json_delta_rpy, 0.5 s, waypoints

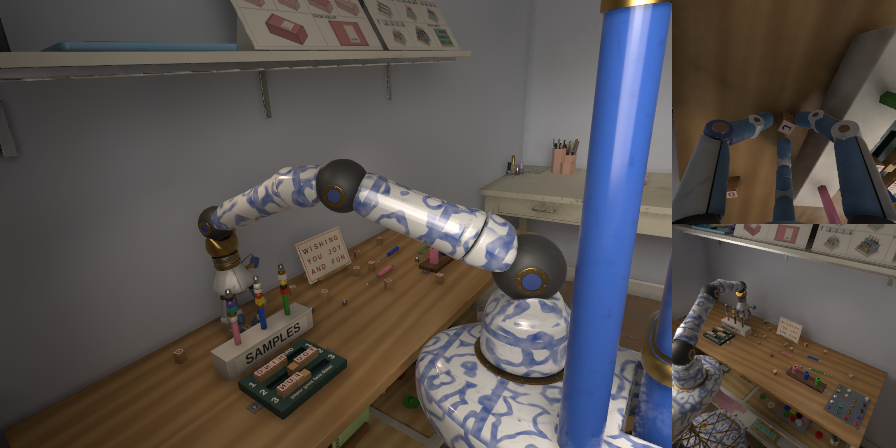R 625 188 37, -9 -5 -99, -97 23 7, 30, tips 0 -23 146, 20 12 147, -20 12 146. Base. Camera -120 653 546, 64 -70 -32, -75 -65 -9

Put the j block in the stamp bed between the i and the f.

{"arm": {"position": {"x": -0.1, "y": -0.2, "z": -7.9}, "rotation": {"roll": 0.0, "pitch": -0.1, "yaw": 0.0}, "grip": 0.19, "thumb": {"thumb_x": 0.0, "thumb_y": 2.0, "thumb_z": 0.0}, "index": {"index_x": -3.0, "index_y": -2.0, "index_z": 0.0}, "middle": {"middle_x": 2.0, "middle_y": -1.0, "middle_z": 0.0}}, "base": {"forward": -0.1, "left": 0.0, "turn_left": 0.0}}
